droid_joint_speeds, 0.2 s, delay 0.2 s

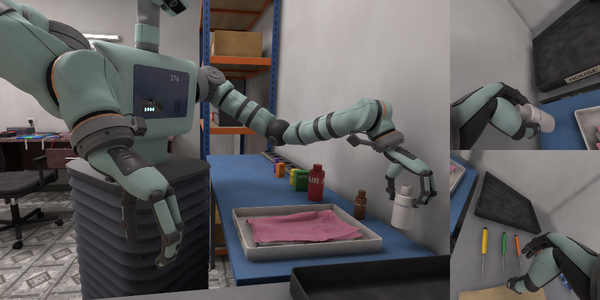R joints 110 95 -126 141 51 -58 107, 402 -289 151, 0 0 -100, 100 1 0, 49, tips 12 9 104, 18 70 105, 4 70 105. L joints 56 25 -17 69 58 -86 30, 666 179 112, 0 1 -100, -96 30 0, 29, tips 13 -16 104, 18 -58 105, 3 -58 105. Torso joints 241. Base. Camera 612 -441 308, -56 81 -19, 82 57 1

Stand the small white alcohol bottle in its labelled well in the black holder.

[0.00, 0.00, 0.00, 0.00, 0.00, 0.00, 0.00, 0.39, 0.000, 0.000, 0.000, 0.000, 0.000, 0.000, 0.000, 0.000, 0.000, -0.37, 0.15, 0.13, 0.97, 0.15, -0.76, 0.85, 0.82, 0.000, 0.000, 0.000, 0.000, 0.000, 0.000, 0.000, 0.000, 0.000, 0.000, 0.000, 0.000, 0.00]
